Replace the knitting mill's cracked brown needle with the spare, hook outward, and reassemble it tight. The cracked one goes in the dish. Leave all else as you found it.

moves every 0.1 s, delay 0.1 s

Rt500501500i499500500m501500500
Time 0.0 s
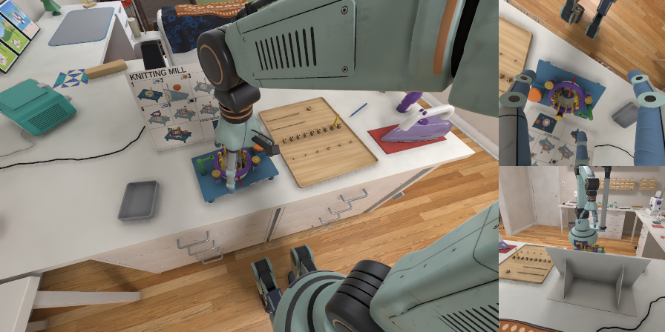C557 R494597319500600501405500470142t500418647i571541647m429541647e548506257

R496502502500503500500t500512500i490494500m510494500
R491506506500507500500
R485510510500511500500t500510499i491495499m509495499
R480512512500515500500t500507499i491495499m509495499
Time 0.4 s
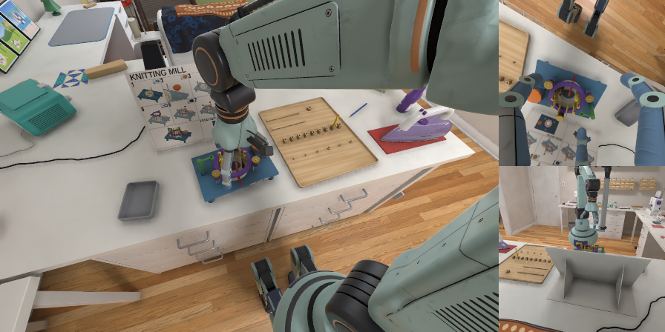C557 R490600321500600501402500480123t500430647i560535647m440535647e545507261

R475515514500519500500t500506500i490495500m510495500
R472517517500521500500t500505500i490494500m510494500
R470518518500522501500t500506500i489494500m511494500
R470518518500523501500t500507500i490494500m510494500
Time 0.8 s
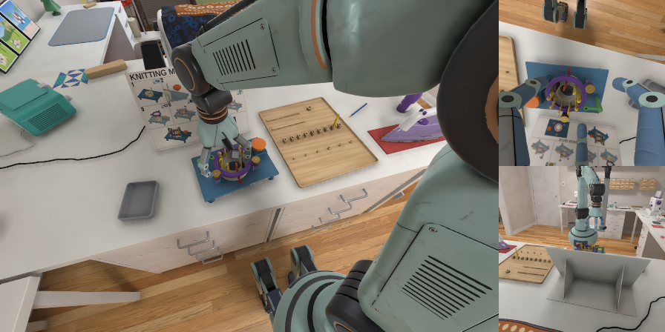C557 R479607328500600500401500510099t500438646i548528647m452528647e535511271

R471517518500522500500t500508500i490494500m510494500
R474516516500520500500t500509500i490494500m510494500
R477514514501518501500t500509500i490494500m510494500
R479513513501516501500t500509500i490494500m510494500
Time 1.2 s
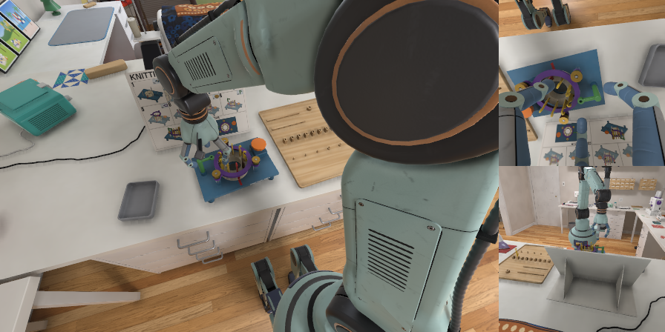C557 R467614335500600500409500540073t500449646i536521647m464521647e525517280

R482511511500514500500t500511500i490494500m510494500
R485509510500511500500t500512500i489494500m511494500
R488507508500509501500t500512500i496497500m504497500
R491505505500507501500t500512500i495497500m505497500
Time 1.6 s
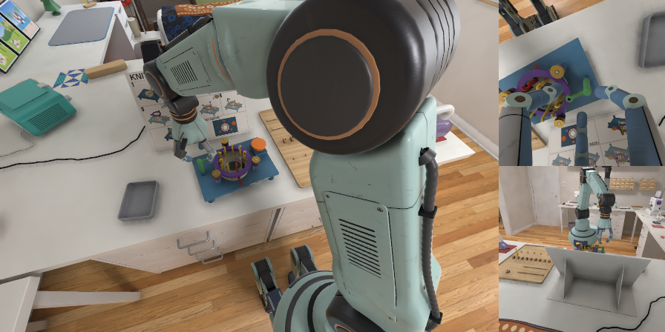C557 R460618340500600500417500556047t500463647i525514647m475514647e519522285

R494504503500504500500t500512500
R496502502501502500500t500504498i491495497m509495497
Rt500515493i477487488m523487488
Rt500506498i493496497m507496497
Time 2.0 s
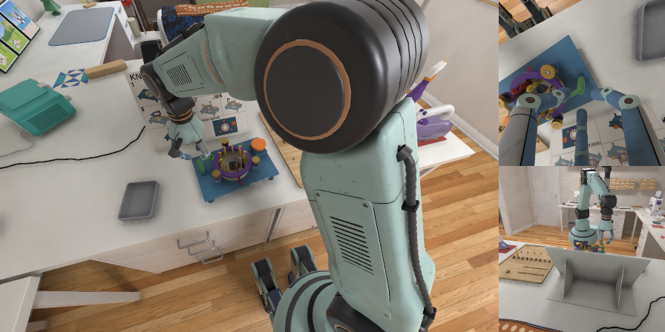C557 R458619341500600500420500560022t500475644i514508643m486508643e517523286

Rt500514496i488493493m512493493
Rt500495503i508505505m492505505
Rt500493504i513507506m487507506
hold
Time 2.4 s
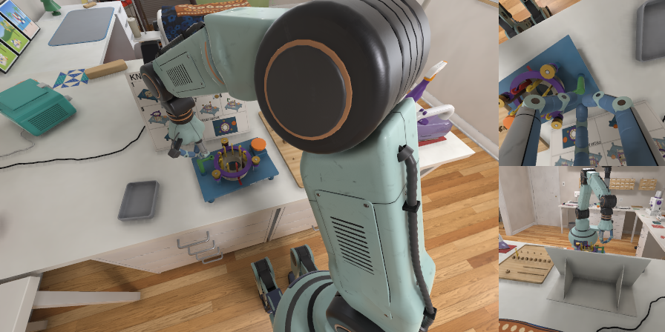C557 R458619341500600500420500560020t500478645i514508644m486508644e517523286

hold
R501505500i503502501m497502501
R501513499
R501518500
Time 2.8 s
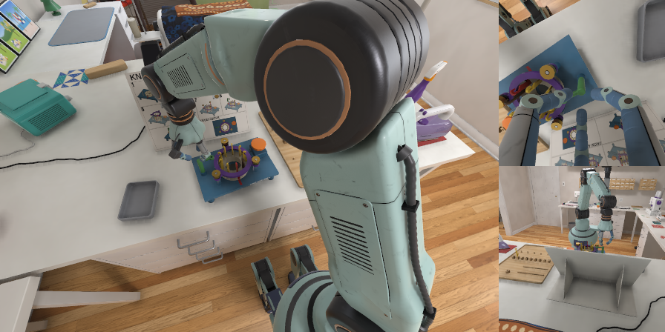C557 R458623341500600500420500560033t500475647i522512646m478512646e517524287

R501519500
R500517500
R500513500
R500509500
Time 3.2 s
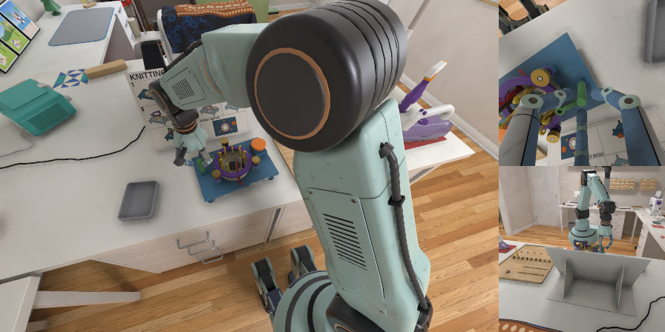C557 R459629341500600500420500560033t500475647i522512646m478512646e515526288

hold
hold
Rt500501500i499500500m501500500
Rt500505500i496498500m504498500
hold
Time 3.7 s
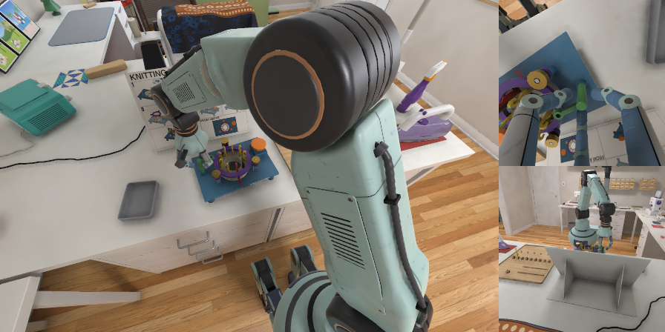C557 R459630341500600500420500560031t500477647i521512647m479512647e515526289

Rt500505500i496497500m504498500
Rt500505500i496497500m504497500
Rt500505500i496498500m504497500
Rt500505500i496498500m504497500
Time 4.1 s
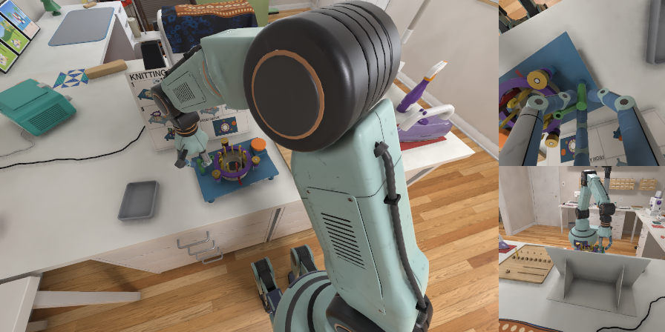C557 R459630341500600500420500560019t500484647i516509647m484509647e515526289

Rt500505500i496498500m505498500
Rt500500499i496497500m505498500
Rt500499500i498499500m505498500
Rt500507497i493496496m506496496
Rt500517492i483490489m516491489
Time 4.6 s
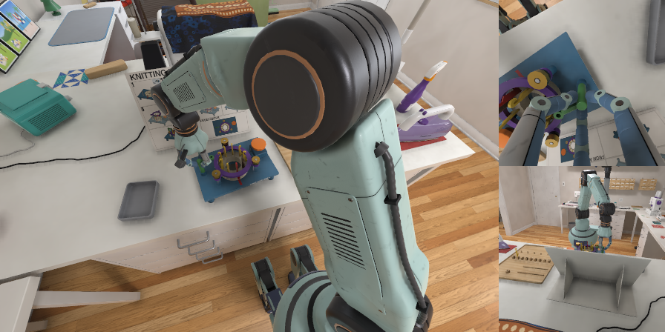C557 R459630341500600500420500560012t500485647i513507647m489506647e515526289

Rt500523488i475486482m524486482
Rt500518491i480488487m519489487
Rt500517491
Rm519488487
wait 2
R500498500
R500497500
R500495500i480487486m520487486
R500494500t500520489i477485483m523486483
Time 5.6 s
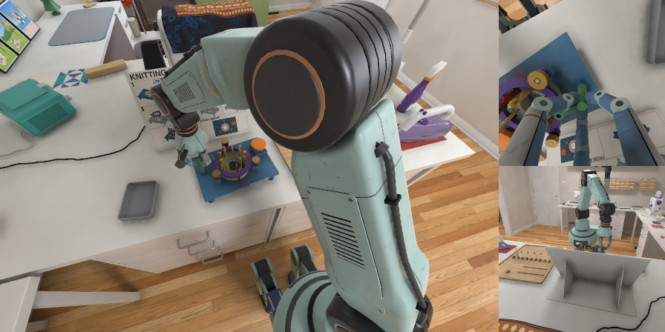C557 R459629341500600500420500560010t500487646i511507646m489506646e515526288

R500492500t500522487i475484480m525484480
R500496500t500523486i474483479m526484479
R500498500
R500499500
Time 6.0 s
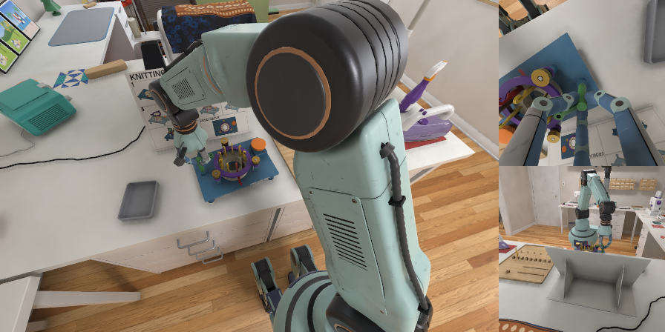C557 R459628341500600500420500560009t500487646i511507646m490506646e515525288

hold
hold
R500501500500497500500
R500503500500482500500
R500506500500467500500
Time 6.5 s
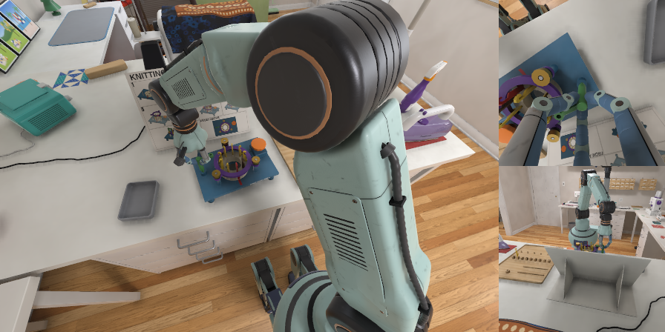C557 R459628341500600500413500550009t500487646i511507646m490506646e515525288

R500505500500460500500
R500503500500459500500
R500501500500459500500
R500500500500458500500
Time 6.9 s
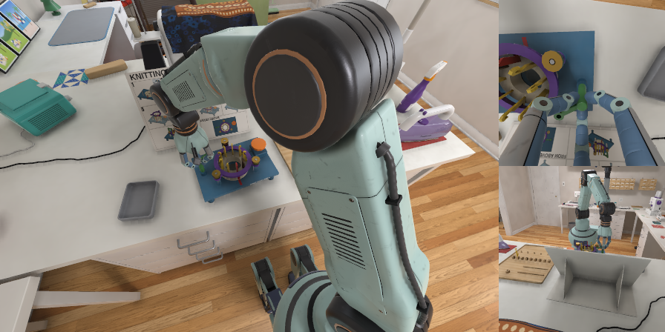C557 R459629341500600500400500492009t500487646i511507646m490506646e515526289

R500500500500458500500
R500500500500458501500
R500501500500458501500
R500502500500462500500
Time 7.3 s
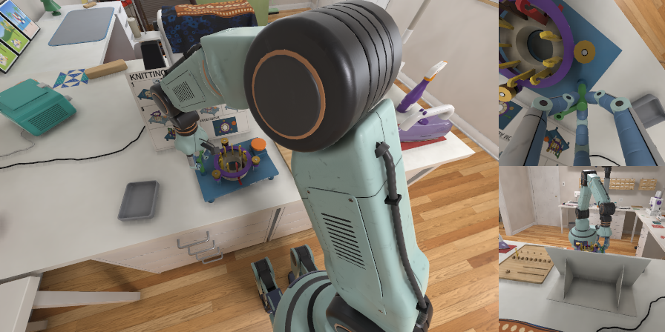C557 R459630341500600500425500434009t500487646i511507646m490506646e515526289

R500502500500476500500
hold
Ri475482480m525483480
R500500500
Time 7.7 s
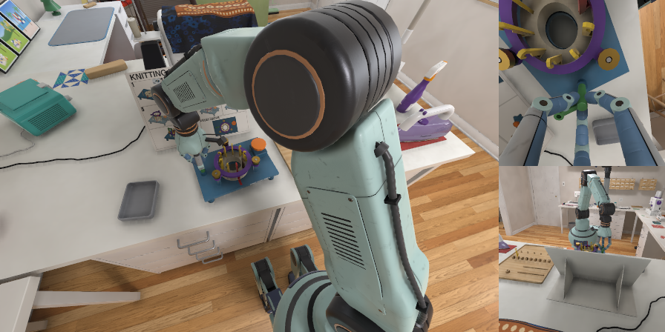C557 R459630341500600500440500420009t500487646i512507646m489506646e515526289

Rt500517491i480486486m520486486
Rt500506497i493495496m507495496
Rt500499500i501501500m499501500
Rt500497500i502502500m497502500
Rt500495500i504502500m496502500
Rt500489500i510505500m490505500
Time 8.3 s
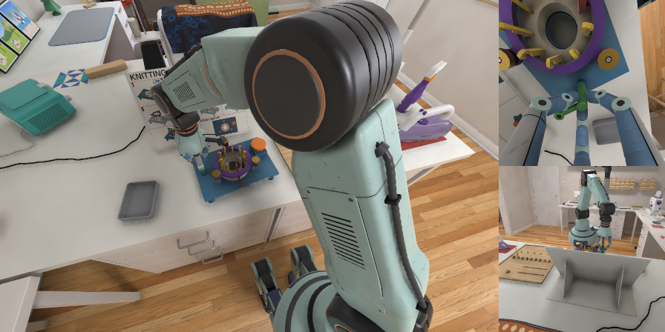C557 R459630341500600500440500420015t500485647i514509646m487508646e515526289

Rt500491500i508504500
Rm494503500
hold
hold
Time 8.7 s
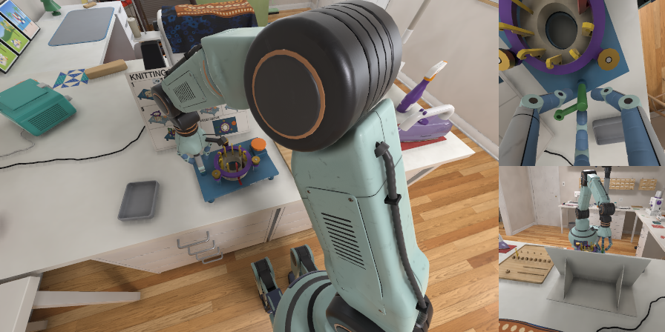C557 R459630341500600500440500420034t500475647i522513646m478512646e515526289

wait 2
R500487500t500512500i490494500m510494500
R500475500500503500500
R502475498500519500500t500510500i490494500m510495500
R504480497500536499500t500504498i495497498m505497498
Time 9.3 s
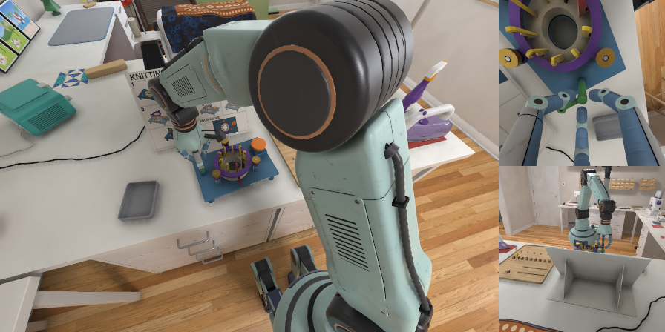C557 R459622340499600500431500428013t500486647i513508647m487507647e517523286

R505488497499546499500t500502500i497498500m502499500
R505493497499550500500t500503499i497498498m503498498
R506497496500551500500t500506498i493496497m507496497
R506499496500551499500t500501500i499499500m501499500
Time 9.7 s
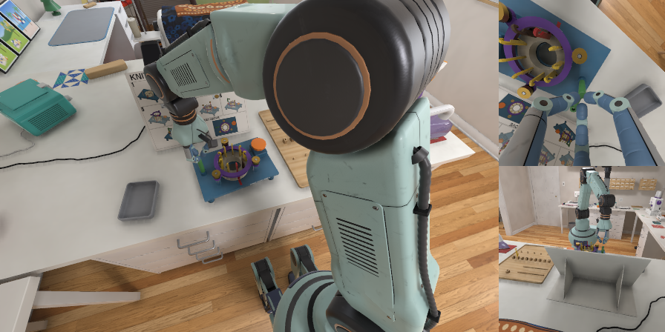C557 R461618339500600500402500483006t500489646i509505645m490506645e520521284

R505500496500551499500t500502499i496498499m503498499
R505500497500551500500t500497502i503502502m497502502
R506500496500551500500
R506501496500551500500
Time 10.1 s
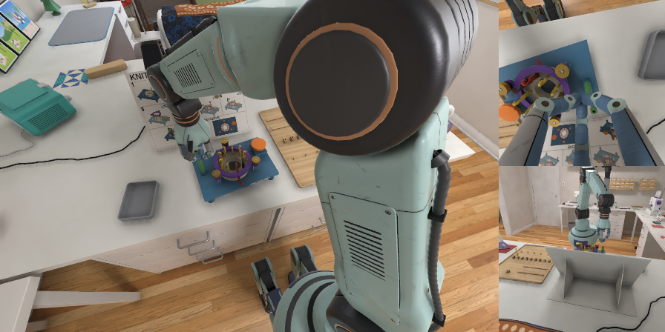C557 R464618337500600500423500564005t500489646i509505646m491505646e521520283

R506501497500552500500t500499500
R506501496499551499500
R506500496499551499500
R505500497500551500500
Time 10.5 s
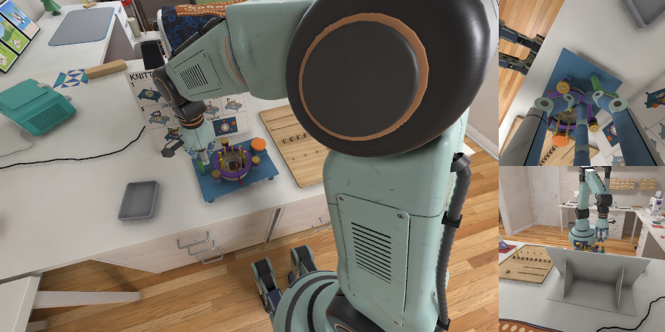C557 R466619336500600500480500598007t500488647i510506646m490506646e523519282

R505500496500551500500
R506500496500551499500
R506501496500552499500
R506501496500552500500
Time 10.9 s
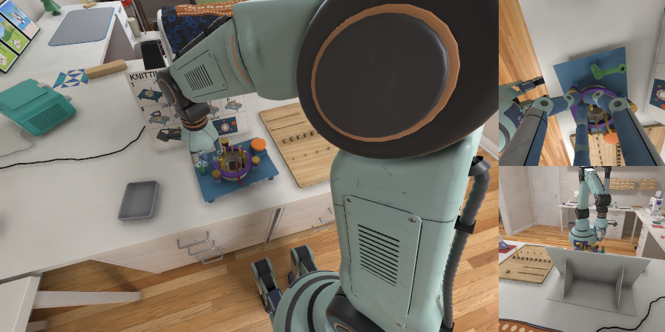C557 R469619334500600500554500584007t500488646i510506646m490506646e525517280

R505501496500551500500
R505500496500551499500
R505500496500551499500
R505501497500550500500
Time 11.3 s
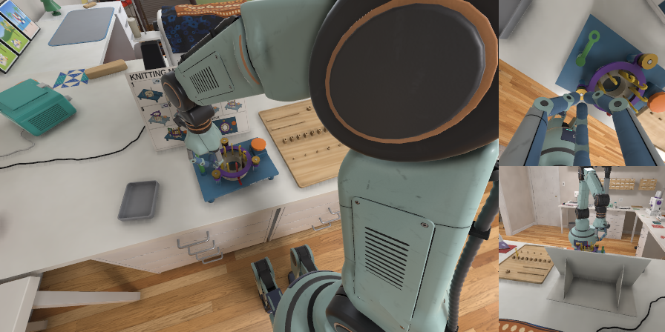C557 R471619332500600500598500522007t500488646i510506646m490506646e527516279

R506501497500547500500
R505501497500541499500
R503500498500528499500
R501500499500516500500
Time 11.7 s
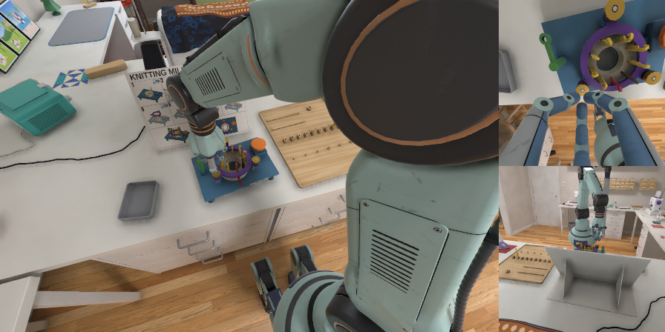C557 R473619331500600500591500458007t500488646i510506646m490506646e528515278

R501500499500507500500
hold
hold
hold
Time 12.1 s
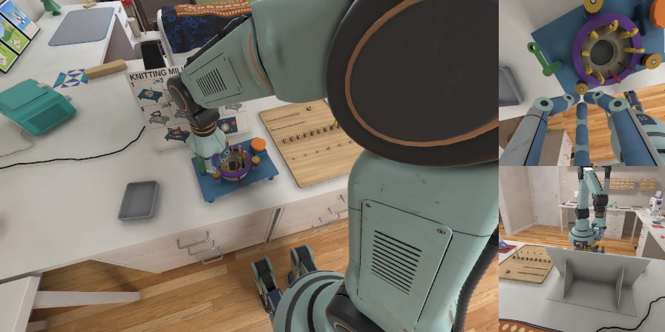C557 R473619331500600500587500450007t500488646i510506646m490506646e528515278

R500508499
R500515499
R499517500
R500516500
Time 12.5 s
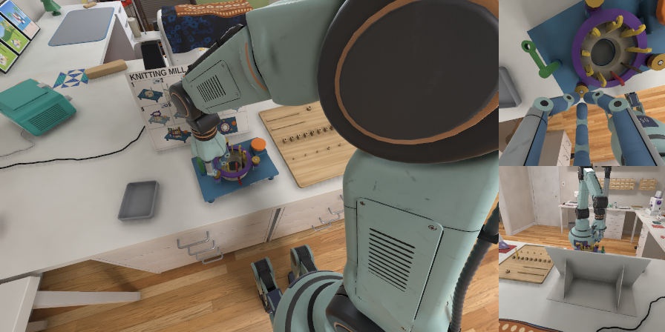C557 R473624330500600500587500450007t500488646i510506646m490506646e526516279

R500514500
R500511500500496500500
R500507500500477500500
R500505500500456500500
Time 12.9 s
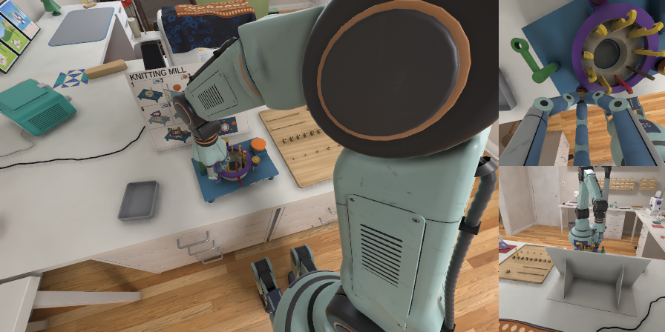C557 R473628331500600500593500463007t500487647i509506646m490505646e525518281

R500505500500447500500
R500505500500445501500
R500505500500444501500i502500501m500502501
R500505500500444500500t500501500i502500502
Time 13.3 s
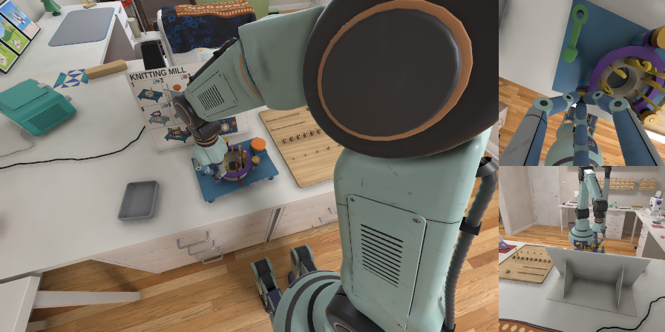C557 R473628331500600500586500551007t500487647i509506646m490505646e525517281

R500505500500444500500
R501505500499444500500t500502499m500503502
R501505500499443500500i503500502
R501505500500443500500i503501502m500504502
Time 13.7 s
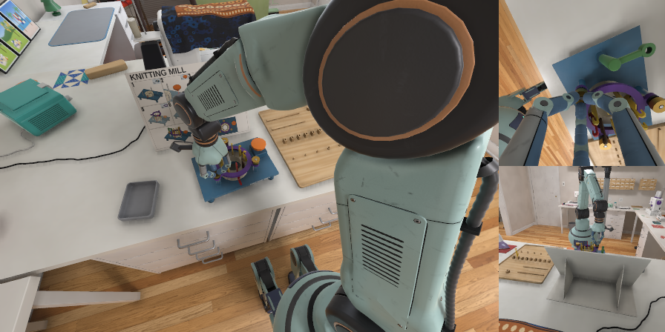C557 R473628331500600500530500596007t500487647i510505646m490504646e525517281

R500505500500445500500t500503499
R500505500499444500500m499505502
R500505500499444500500m499505502
R500505501500444500500t500503499m499505502
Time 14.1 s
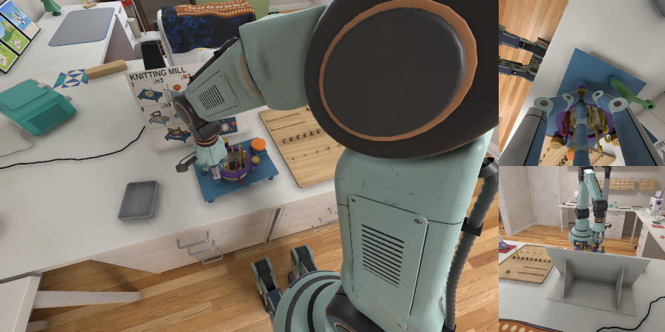C557 R473628330499600500450500586007t500487647i510506646m491504646e525517280

R500505501500444500500t500504498m499506502
R500505501500444500500m498506502
R500505501500443500500
R500505501500444500500
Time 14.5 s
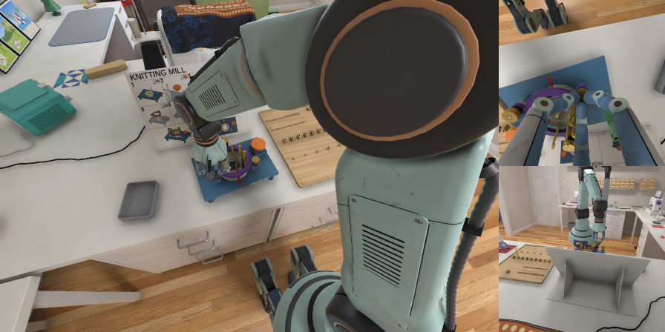C557 R473628330499600500402499520007t500488647i510506646m491505646e525517280

R500505501500444499500m497506502
R500505501500444499500
R499505500500445500500
R499505500500445500500i503500502
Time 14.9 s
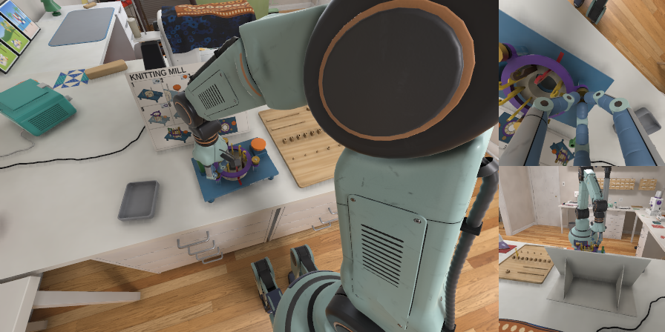C557 R473628331500600500419500441007t500488647i510507646m491506646e525517281

R500505500500444500500m496505502
R500505500500443500500
R500505500500444500500i503499502
R500505500500444501500m496504503
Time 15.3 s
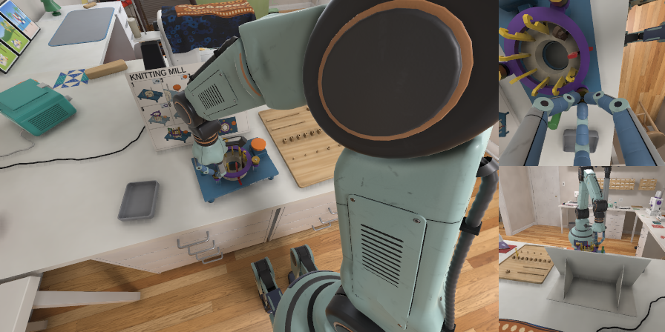C557 R473628331500600500499500400008t500489646i510507646m490507646e525517281

R500505499500444501500
R500505499500448500500
R500501500500467500500t500498501
R500497500500492500500i504499502
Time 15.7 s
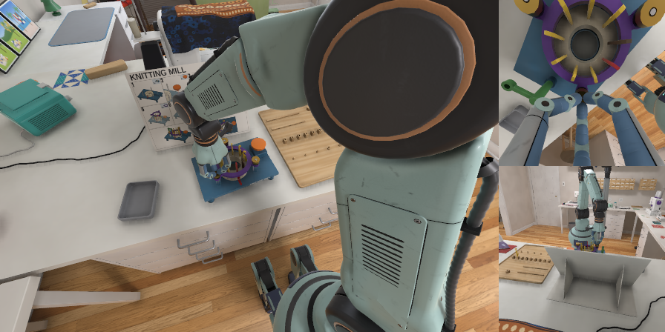C557 R473627330500600500555500416008t500490646i511506647m489508648e525517280

R500496500500522500500i504499502
R500498500500546500500i500500499m499500500
R500499500500557500500i498501498m502497498
R500500500500560499500m503496498
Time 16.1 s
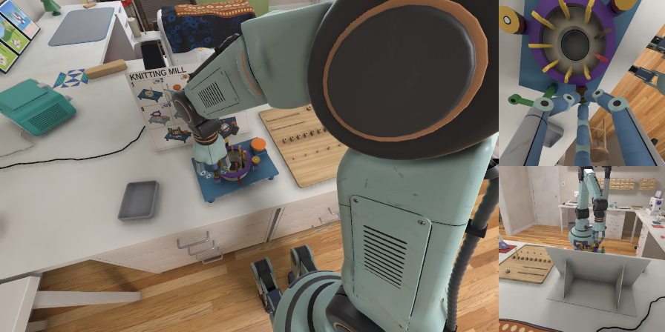C557 R473627330500600500501500400010t500489646i512505647m487509648e526517280

R500500500500560499500
R499500500500559499500i499500500
R500500500500560500500
R500500500500559500500
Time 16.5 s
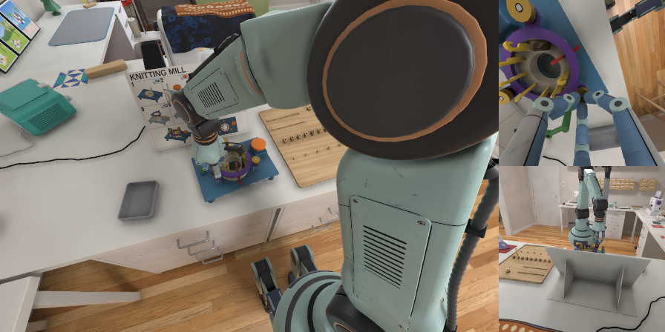C557 R473627330500600500416500446008t500489646i510506647m490506647e526517280

R500500500500559499500
R500500500500559499500
R500500500500559500500
R500500500500560500500
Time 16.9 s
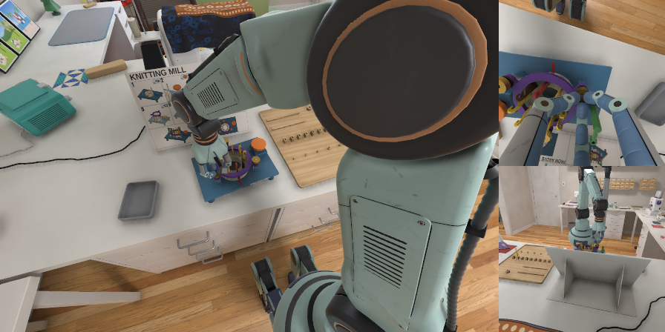C557 R473627330500600500402500520007t500489646i510506647m490506647e526517280

R500500500500560500500
R500500500500560500500
R500500500500560500500
R500500500500560499500
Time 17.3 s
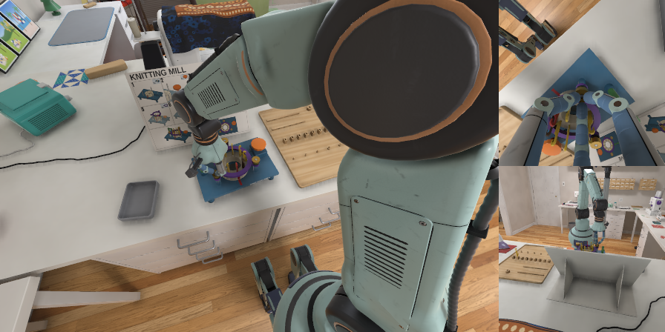C557 R473627330500600500455500589007t500489646i510506647m490506647e526517280

R500500500500560499500
R500500500500560500500
R500500500500559500500
R500500500500559500500
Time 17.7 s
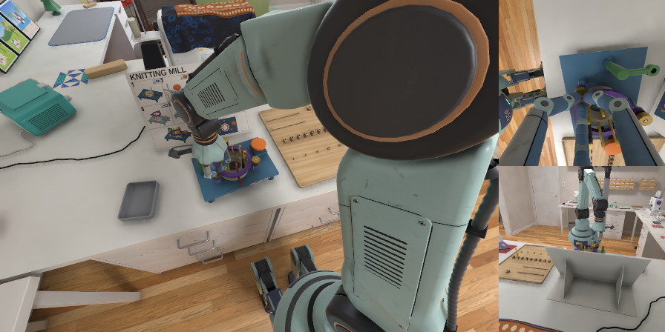C557 R473627330500600500542500591007t500489646i510506647m490506647e526517280

R500500500500560500500
R500500500500559500500
R500500500500559499500
R500500500500559499500
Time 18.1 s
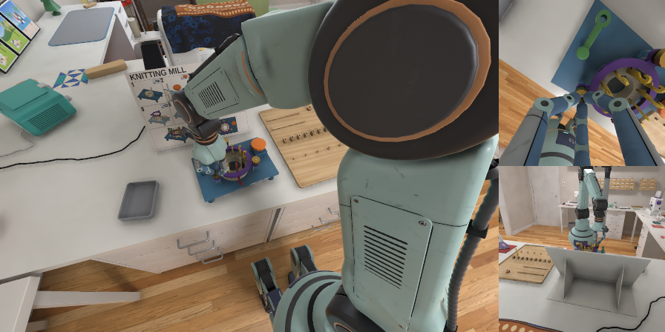C557 R473627330500600500599500512007t500489646i510506647m490506647e526517280

R500500500500559500500
R500501500500555500500
R500505500500534500500
R500509500500512500500
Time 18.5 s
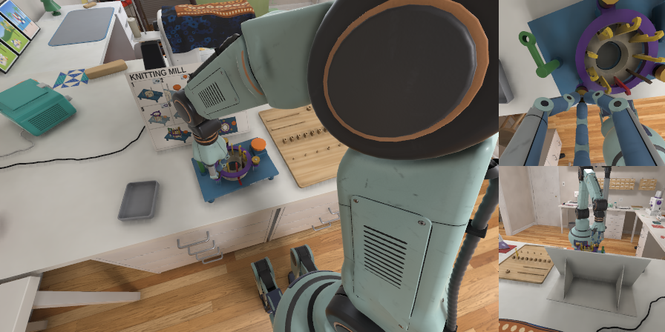C557 R473627330500600500588500452007t500489646i510506647m490506647e526517280

hold
R500506500500500499500
hold
hold
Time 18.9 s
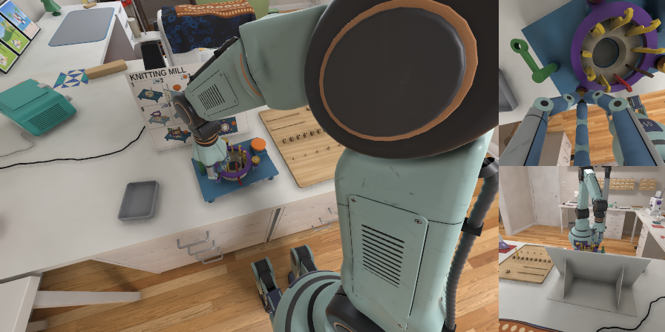C557 R473628330500600500587500450007t500488646i510506646m490506646e525517281

R500505500500475500500t500499500
R500505500500450500500
R500505500500441500500i501501501
R500505501500439500500t500499501
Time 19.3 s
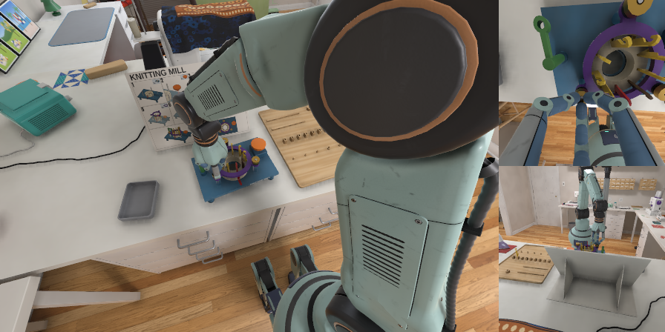C557 R473628330500600500600500505007t500488646i510506646m490505646e525517280

R500505500500438500500
R500505500500439500500
R500505500499439500500
R500505500499439500500i502501501m500502501
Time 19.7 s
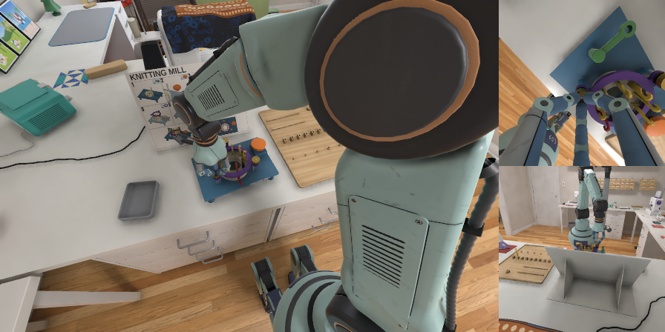C557 R473628330500600500558500582007t500488646i510506646m489505646e525517280

R501505500500439500500
R501505500500439500500
R500505501500439500500
R500505501500439500500t500499501i502501501
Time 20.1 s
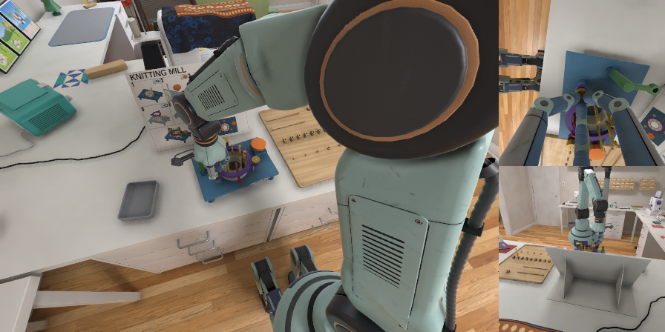C557 R473628330500600500473500596007t500488646i510506646m490505646e525517280

R500505501500439500500
R500505501500439500500m499503501
R500506501500439500500
R500506501500439500500
